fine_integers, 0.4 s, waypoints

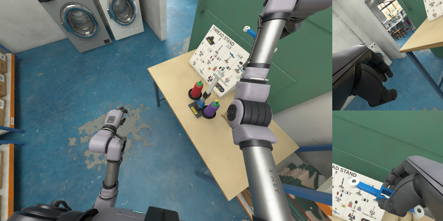R 743 -307 440, 27 21 -94, 61 -79 -1, 20, tips 15 29 124, 22 64 125, 5 64 125, -12 42 56, -28 39 51. L 409 291 120, 43 6 -90, -90 -4 -43, 25, tips 15 -27 124, 22 -67 125, 5 -67 125, -11 -40 66, -27 -38 59. Base. Head 9 67. Camera 218 9 739, 39 6 -92, 16 -99 0
74327,-30748,44023,-28220,-9663,-4960,1991,1507,2899,12414,2199,6410,12501,500,6371,12524,-1171,4219,5583,-2760,3948,5093,40856,29086,11956,-20118,19037,-3921,2466,1453,-2699,12422,2223,-6676,12534,500,-6653,12536,-1131,-4020,6619,-2704,-3756,5922,0,0,0,1602,11629

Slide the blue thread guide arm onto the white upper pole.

74188,-27783,45834,-28241,-9803,-4922,536,1822,5890,11166,2100,4835,11953,500,4797,11899,-1148,4139,5632,-2737,3956,5086,40852,29074,11989,-20118,19039,-3930,2447,1461,-2688,12421,2186,-6685,12531,500,-6659,12533,-1157,-4076,6558,-2709,-3754,5930,-2,3,0,1602,11629
